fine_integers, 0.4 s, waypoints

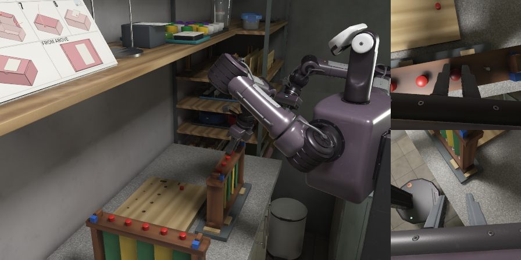R 451 -242 295, 5 61 -79, 100 -8 0, 30. L 478 41 240, 37 6 -93, 15 -99 -1, 17. Base. Camera -315 1049 828, 65 -66 -37, -71 -70 0
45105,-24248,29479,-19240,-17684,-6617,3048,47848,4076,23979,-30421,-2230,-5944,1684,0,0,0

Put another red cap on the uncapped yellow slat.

45047,-24256,29500,-19245,-17691,-6616,3048,47838,4027,23936,-30431,-2221,-5970,3184,4,-1,-2
